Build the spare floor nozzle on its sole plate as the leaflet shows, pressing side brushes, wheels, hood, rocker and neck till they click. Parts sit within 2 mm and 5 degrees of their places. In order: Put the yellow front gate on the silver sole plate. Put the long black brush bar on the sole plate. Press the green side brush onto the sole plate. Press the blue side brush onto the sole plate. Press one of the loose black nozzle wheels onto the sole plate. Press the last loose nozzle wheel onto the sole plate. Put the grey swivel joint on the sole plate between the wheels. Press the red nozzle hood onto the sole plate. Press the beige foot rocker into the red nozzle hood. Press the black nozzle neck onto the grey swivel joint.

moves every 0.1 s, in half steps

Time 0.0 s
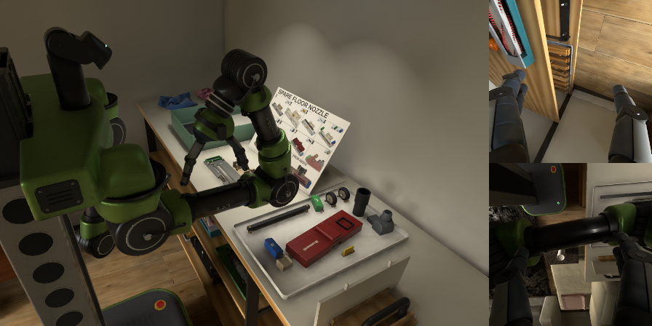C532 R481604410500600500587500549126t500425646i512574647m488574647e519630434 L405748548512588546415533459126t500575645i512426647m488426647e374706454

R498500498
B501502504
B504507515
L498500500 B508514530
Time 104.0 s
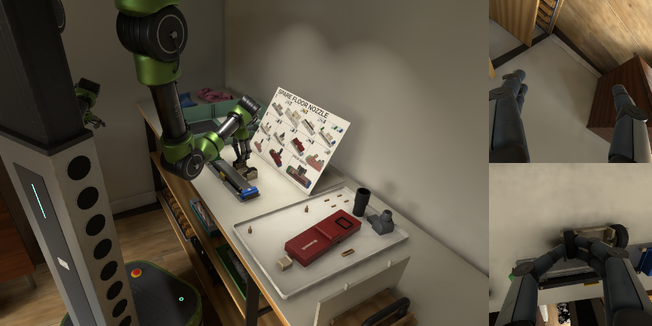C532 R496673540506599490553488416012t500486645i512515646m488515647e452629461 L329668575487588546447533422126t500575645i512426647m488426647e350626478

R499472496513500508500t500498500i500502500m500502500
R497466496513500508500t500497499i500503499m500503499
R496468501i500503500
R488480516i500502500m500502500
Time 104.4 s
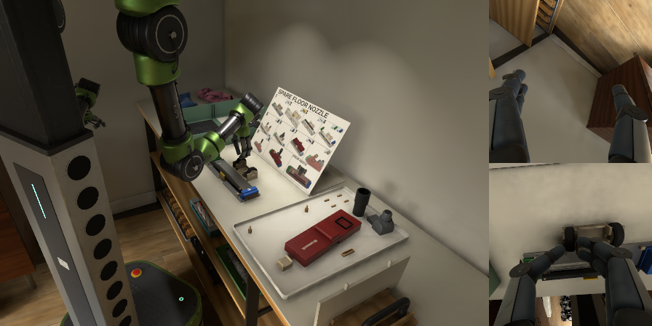C532 R496668540502600496553496415018t500483644i512518646m488518646e451629460 L329668575487588546447533422126t500575645i512426647m488426647e350626478

R481494527t500498501m500502501
R481510525t500497501i500501500
R488522514t500497501
R495528505m500501500
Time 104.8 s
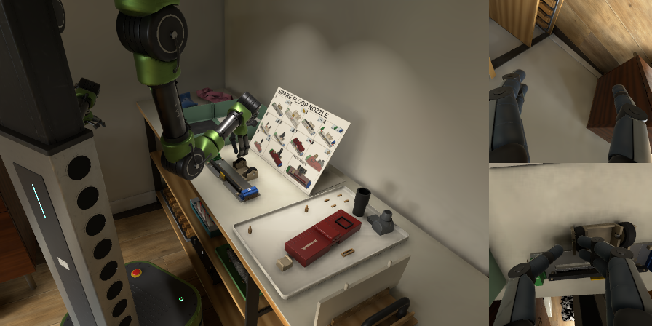C532 R493670543502600496553495415022t500480645i512519646m488519647e452629461 L329668575487588546447533422126t500575645i512426647m488426647e350626478

R498528498
R498522498i500501500
R498518498i500501501
R496502501m500502502
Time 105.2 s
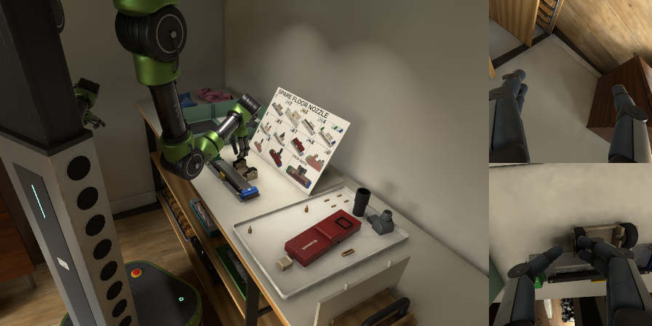C532 R494671543503600496553495415022t500480645i512519645m488518645e452629461 L329668575487588546447534422126t500575645i512426647m488426647e350626478

R498486498i500502502m500503502
R506482485m500503502
R514486472m500502502
R512504470m500500501
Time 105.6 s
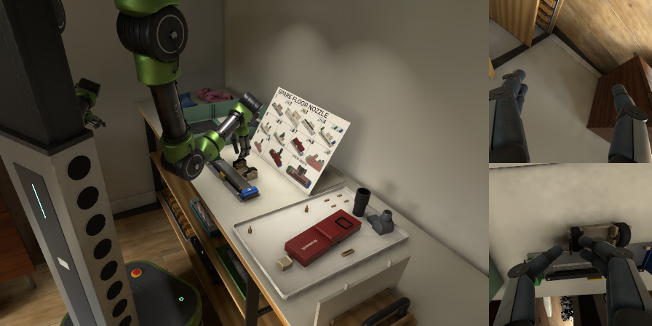C532 R495669541502600496553495415024t500480645i512521647m488521648e452629461 L329668575487588546447533422126t500575645i512426647m488426647e350626478

R508522481m500499500
R503528492m500499499
R500522498
Ri500499499
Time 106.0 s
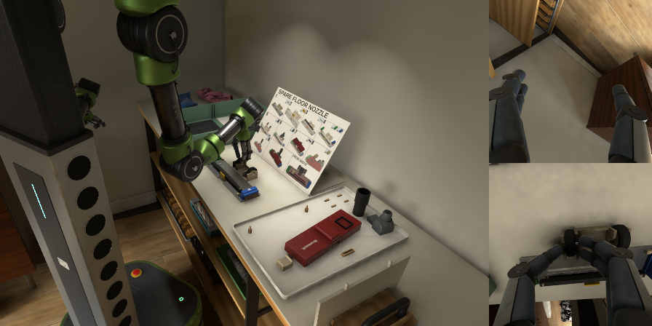C532 R496673539502600496553496415023t500480645i512521647m488520647e451629459 L329668575487588546447533422126t500575645i512426647m488426647e350626478

hold
R498500498
hold
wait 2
Rt500507501i500492501m500495500
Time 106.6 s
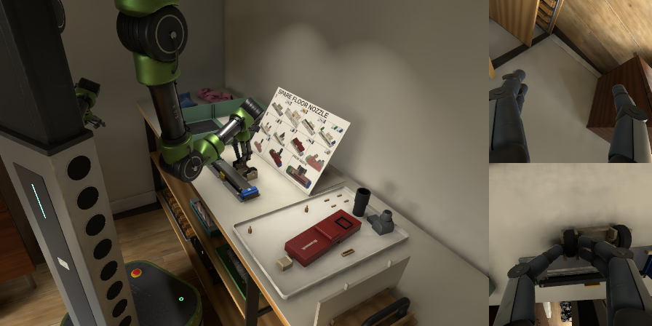C532 R496673539502600496553496415023t500480645i512519646m488520647e451629459 L329668575487588546447533422126t500575645i512426647m488426647e350626478

Rt500509501i500491501
Rt500505500i500495500m500495500
Rt500500499m500495500
Rt500500499m500495500
Rt500513495i500489496m500493497
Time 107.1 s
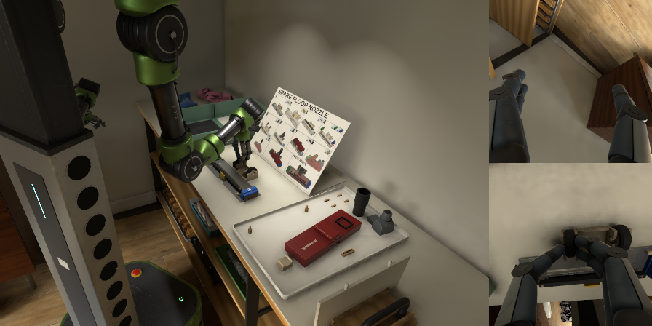C532 R496673539502600496553495415013t500484646i512515647m488514647e451629459 L329668575487588546447533422126t500575645i512426647m488426647e350626478

Rt500524489i500481492m500486493
Rt500530484i500476489m500480490
Rt500527485i500478490m500481491
R498494498t500525486m500482491
R498492498t500525487i500479491m500483492
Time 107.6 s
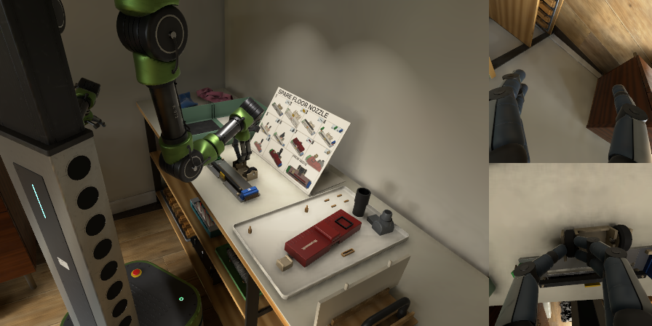C532 R496673539502600496553495415009t500487645i512514647m488513646e451629459 L329668575487588546447533422126t500575645i512426647m488426647e350626478

R498488500t500524488
hold
hold
hold
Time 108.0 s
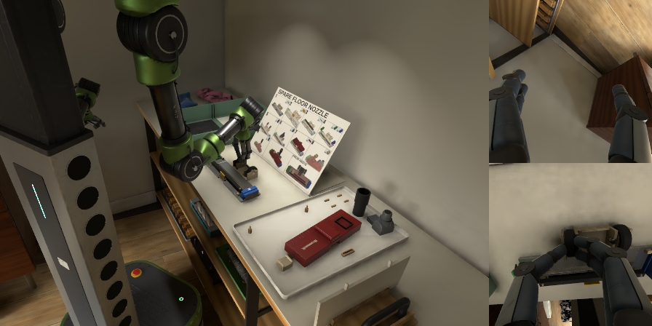C532 R496672539503600496553495415009t500487645i512514647m488513646e451629459 L329668575487588546447533422126t500575645i512426647m488426647e350626477

hold
R498502498t500512495i500489496m500491497
R498506498t500499500i500499500m500499500
Rt500499500i500501500m500501500
R496500499t500498500i500503500m500503500
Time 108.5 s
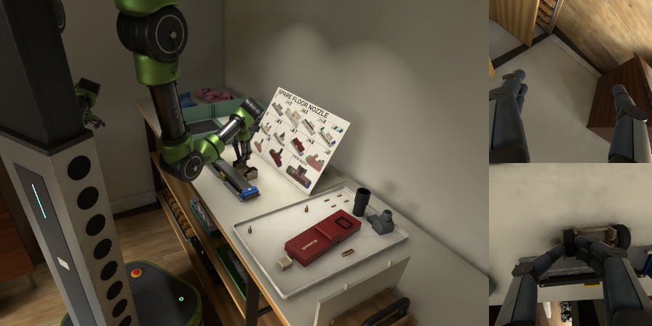C532 R496673539502600496553495415013t500484646i512515647m488514647e451629459 L329668575487588546447533422126t500575645i512426647m488426647e350626477

R496490499t500498500i500504500m500504500
R498480498t500493500i500508500m500508500
R498462498t500486500i500513500m500513500
R502442498500502500500
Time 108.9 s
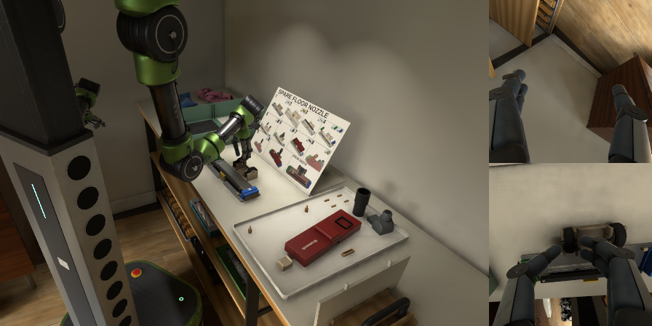C532 R496669539502600496553496415033t500474646i512525647m488524647e451629459 L329668575487588546447533422126t500575645i512426647m488426647e350626477

R509420491500506500500
R522410481500510500500
R542416464500518500500m500502500
R562430450500528500500
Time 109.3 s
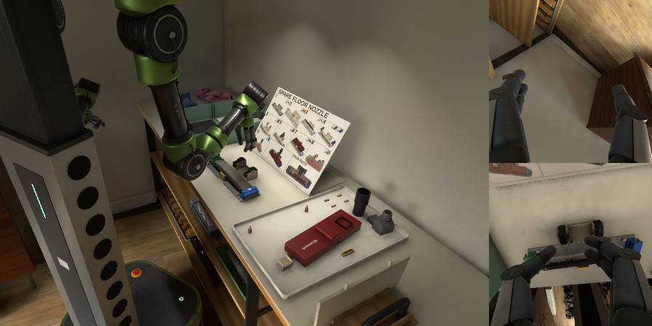C532 R501656536502600497547496412043t500469646i512529647m488529647e453629461 L329668575487588546447533422126t500575645i512426647m488426647e350626478

R584454431500538500500
R602472418500546500500
R619486406500552500500
R628494399500556500500
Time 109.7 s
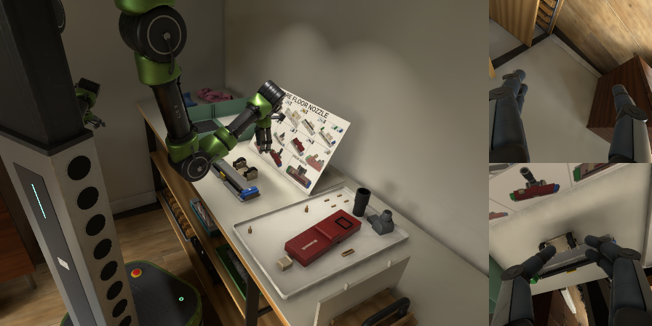C532 R518651522500600497523497403043t500469646i512529647m488530647e457628460 L329668575487588546447533422126t500575645i512426647m488426647e350626477

R631498394500558498500
R633498392500558498500
R633498392500558498500
R633498392500560498500
